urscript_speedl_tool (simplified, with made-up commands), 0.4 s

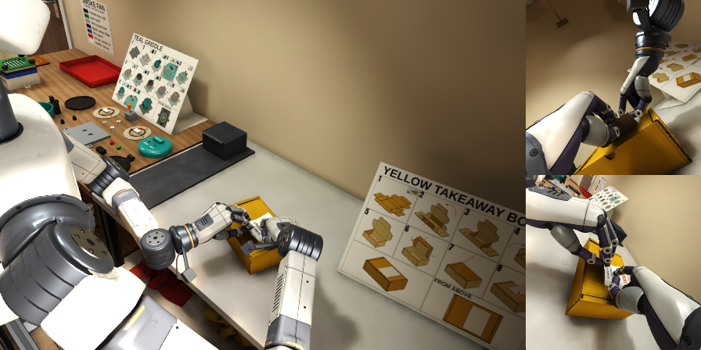R 69 721 683, -5 97 25, -17 -25 95, 0, tips 33 78 94, 29 113 120, 5 40 64, -10 38 59, -22 38 55. L 0 684 713, 71 53 46, -48 85 -24, 0, tips 15 -39 124, 21 -53 125, 4 -52 125, -12 -49 121, -28 -49 110. Base. Camera 1575, 4 59 81, 100 -6 0

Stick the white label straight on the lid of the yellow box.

right: speedl(in_tool([0.000, 0.000, 0.000, 0.00, 0.00, 0.00]), a=5)
right: rq_move(254)
right: set_thumb([0.000, 0.000, 0.000])
right: set_index([0.000, 0.000, 0.000])
right: set_middle([0.000, 0.000, 0.000])
right: set_ring([0.000, 0.000, 0.000])
right: set_little([0.000, 0.000, 0.000])
left: speedl(in_tool([0.000, 0.000, 0.000, 0.00, 0.00, 0.00]), a=5)
left: rq_move(213)
left: set_thumb([0.000, 0.024, 0.000])
left: set_index([0.000, -0.021, 0.000])
left: set_middle([0.000, -0.021, 0.000])
left: set_ring([0.000, -0.029, 0.002])
left: set_little([0.000, -0.030, 0.000])
set_base([0.000, 0.000, 0.000])
